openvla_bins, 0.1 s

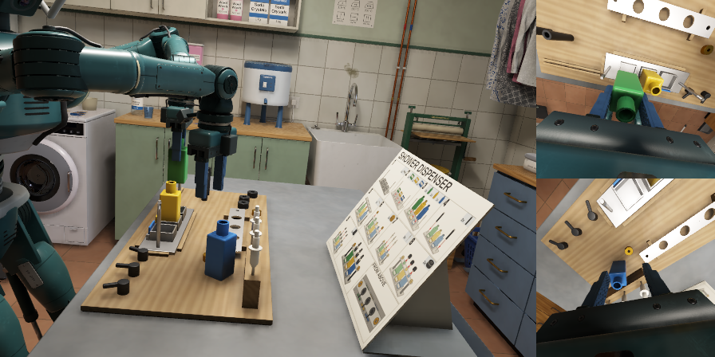R -117 19 852, -11 96 26, 38 -21 90, 58. L -225 -62 1062, -11 96 26, 2 27 -96, 44. Base. Camera 426, 10 -96 -26

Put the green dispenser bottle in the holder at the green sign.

135 137 118 127 136 130 134 126 141 131 128 128 128 78 128 128 128
